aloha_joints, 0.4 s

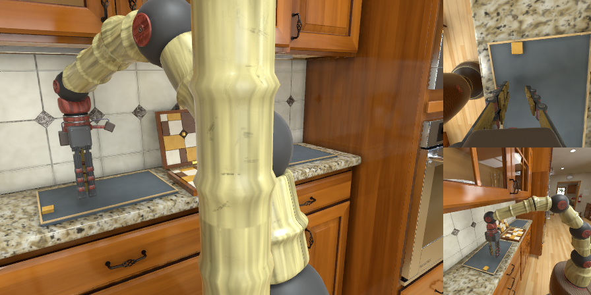R joints 3 15 19 73 0 72 -73, 659 -34 59, 0 0 -100, 94 -35 0, 38. Torso joints 28. Base. Camera -121 322 351, 61 -76 -23, -78 -63 -2
[0.056, 0.258, 0.336, 1.280, 0.001, 1.260, -1.267, 0.29, 0.028, 0.000, 0.000, 0.000]

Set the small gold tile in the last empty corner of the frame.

[-0.059, 0.341, 0.309, 1.193, 0.007, 1.287, -1.154, 0.29, 0.028, 0.000, 0.000, 0.000]
